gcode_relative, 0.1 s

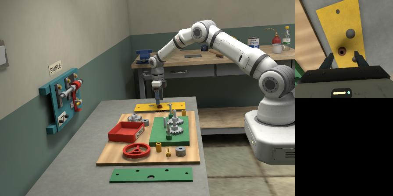R 580 -448 60, 0 0 -100, -15 -99 0, 68. Base. Camera 389 1242 589, 15 -95 -29, -99 -13 -8

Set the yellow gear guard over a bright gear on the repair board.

G91 G1 X0.1 Y-4.3 Z-0.9 A0.0 B0.0 C-9.3 S94.1
